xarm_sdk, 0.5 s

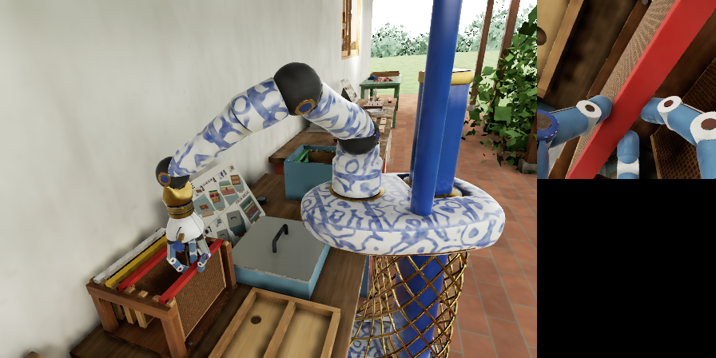R 528 186 170, 0 0 -100, 91 -42 0, 24, tips 0 -21 148, 16 11 148, -16 11 148. Base. Camera 310 818 649, 1 -92 -38, -100 2 -8
arm.set_servo_cartesian([528.3, 186.0, 170.3, -179.8, -0.1, 65.5])
arm.set_gripper_position(144)
arm.move_thumb(0.0, -21.2, 148.4)
arm.move_index(16.1, 10.8, 147.8)
arm.move_middle(-16.1, 11.0, 147.5)
base.move(0.0, 0.0, 0.0)

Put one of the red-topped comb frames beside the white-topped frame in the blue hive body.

arm.set_servo_cartesian([528.9, 185.8, 169.5, -179.8, 0.0, 65.5])
arm.set_gripper_position(28)
arm.move_thumb(0.0, -9.9, 141.8)
arm.move_index(8.3, 3.0, 141.1)
arm.move_middle(-9.7, 3.2, 141.5)
base.move(0.1, 0.0, 0.0)
